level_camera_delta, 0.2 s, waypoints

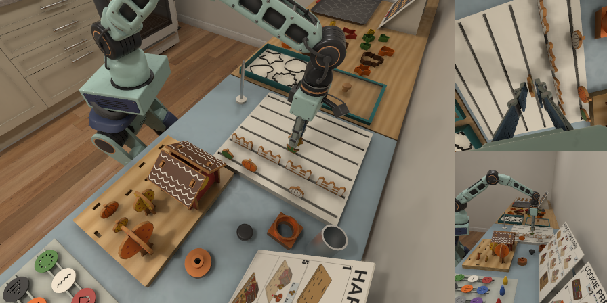R 207 524 452, 1 100 0, -56 1 -83, 22. Base. Camera 609, 0 79 61, 100 0 0

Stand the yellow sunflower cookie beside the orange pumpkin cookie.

R499500501499500501485 B500500500
